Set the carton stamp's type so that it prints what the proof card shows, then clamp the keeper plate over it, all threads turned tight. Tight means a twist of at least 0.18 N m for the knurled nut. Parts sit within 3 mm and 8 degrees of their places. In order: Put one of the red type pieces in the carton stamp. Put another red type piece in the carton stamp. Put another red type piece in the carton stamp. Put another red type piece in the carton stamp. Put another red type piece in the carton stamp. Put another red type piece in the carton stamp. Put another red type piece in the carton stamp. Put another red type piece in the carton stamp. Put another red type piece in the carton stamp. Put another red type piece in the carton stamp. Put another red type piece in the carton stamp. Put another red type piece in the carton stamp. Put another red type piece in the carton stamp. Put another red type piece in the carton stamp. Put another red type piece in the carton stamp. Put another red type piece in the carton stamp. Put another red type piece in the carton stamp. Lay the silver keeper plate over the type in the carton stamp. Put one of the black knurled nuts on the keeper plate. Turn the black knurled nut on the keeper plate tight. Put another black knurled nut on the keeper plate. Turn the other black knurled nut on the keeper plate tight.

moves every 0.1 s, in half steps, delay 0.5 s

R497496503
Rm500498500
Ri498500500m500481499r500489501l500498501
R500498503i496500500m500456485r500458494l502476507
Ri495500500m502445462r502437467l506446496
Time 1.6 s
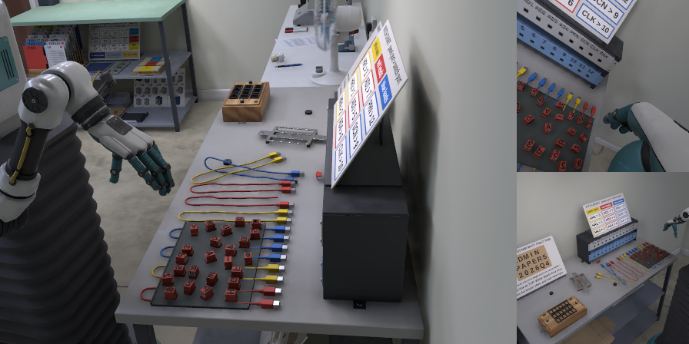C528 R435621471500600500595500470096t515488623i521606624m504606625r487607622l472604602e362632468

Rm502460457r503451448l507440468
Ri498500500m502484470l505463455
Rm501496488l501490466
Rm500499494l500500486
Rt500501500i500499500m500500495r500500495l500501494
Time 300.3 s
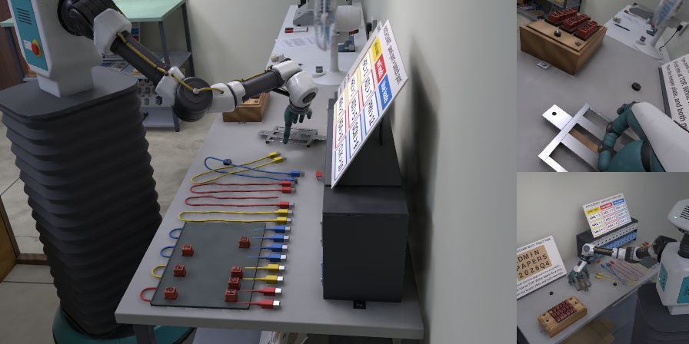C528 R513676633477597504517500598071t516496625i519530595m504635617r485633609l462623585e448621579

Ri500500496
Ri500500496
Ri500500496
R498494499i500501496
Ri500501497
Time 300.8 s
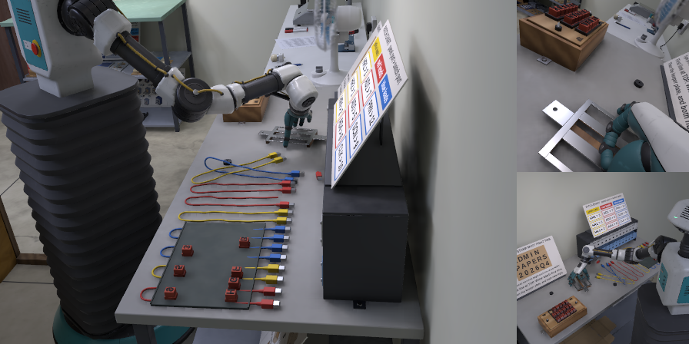C528 R513678633477597504517500598071t516496625i519530588m504635617r485633609l462623585e448622580

Ri500501497
Ri500501497
Ri500501497
Rt500498500i500501497m500497502r500497502
Rt501503500i500501497m500487507r502488508
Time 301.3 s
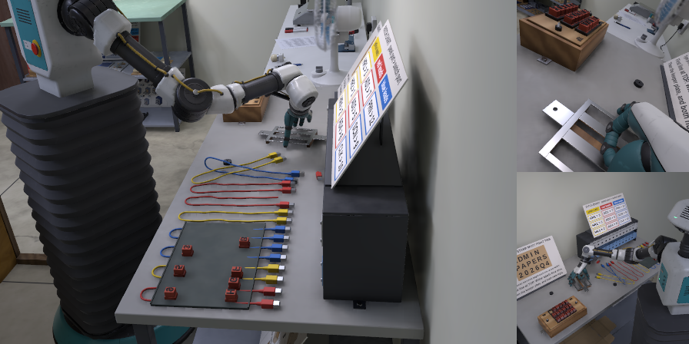C528 R513677632477597504517500598071t516496625i519530582m504635617r485633609l462623585e448622580

Rt501505500i500501496r502488508
Ri500502497m500490504r502487507
Ri500502497m500495501
Rt500498499i500502497m500494501r500493503
Ri500502497m500493502r500491503
Rt500503500i501502497m500492502r500490504
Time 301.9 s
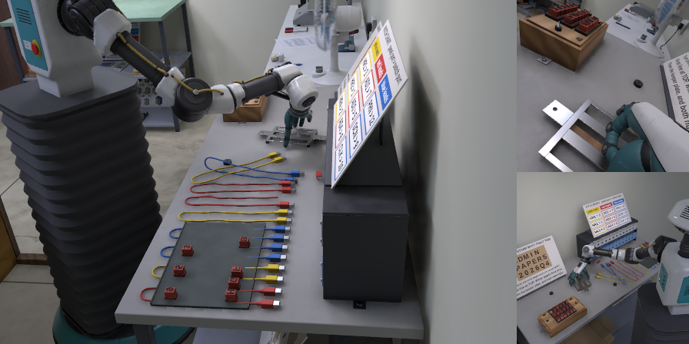C528 R513677632477597504517500598070t516496625i519532577m504630620r485628612l462623585e448622580

R496496499t501511502i501502497m500491502r501490503
Rt501519502i501502497r501490503
Rt500525502i500502497m501492501r501492502
Ri500502497m501499500r500502500
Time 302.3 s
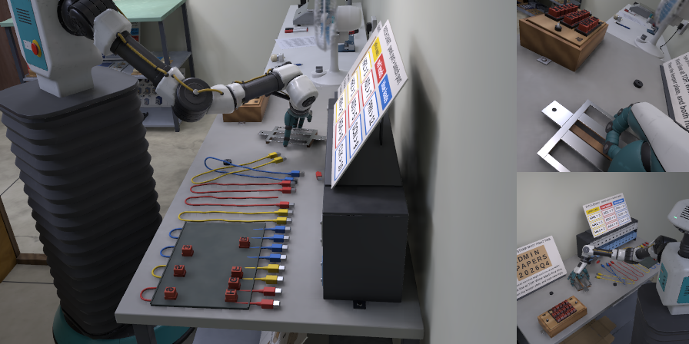C528 R513677633477597504517500598066t518497624i519534572m504621623r487618618l462623585e448622580

Ri500502498m501497501r501502500
Ri500503498m502493502
Ri500503498m502486504r502494502
Rr502491504
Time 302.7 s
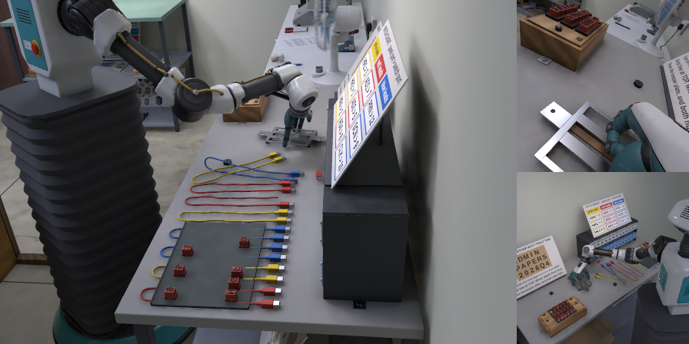C528 R513677632477597505517500598067t520495624i520538568m503616624r486613620l462623585e448622579

R497496503m502486504r502488504
Rr502487505
hold
hold
